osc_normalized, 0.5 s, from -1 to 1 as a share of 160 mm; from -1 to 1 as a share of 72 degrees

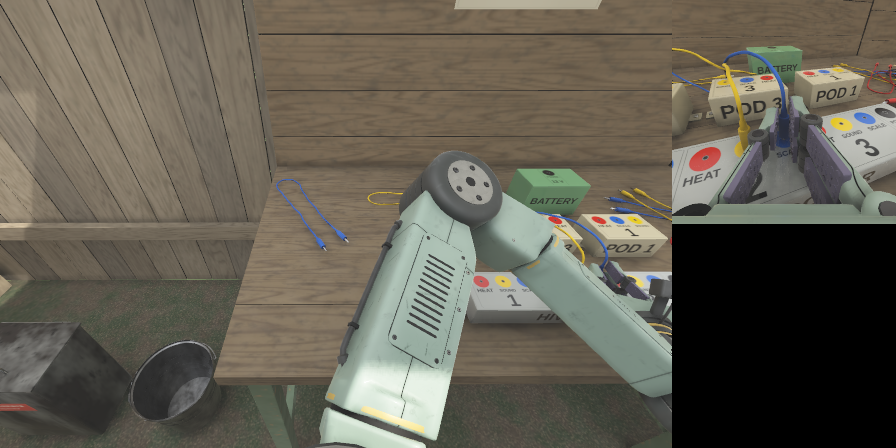R 597 -494 81, 93 -33 -18, -34 -94 1, 11. Base. Head 0 40. Camera 240 1 502, 77 0 -64, 0 -100 0

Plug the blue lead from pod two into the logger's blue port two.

[-0.005, -0.002, 0.004, -0.002, -0.008, 0.002, 1.00, 0.000, 0.000, 0.000, 0.000, 0.000]
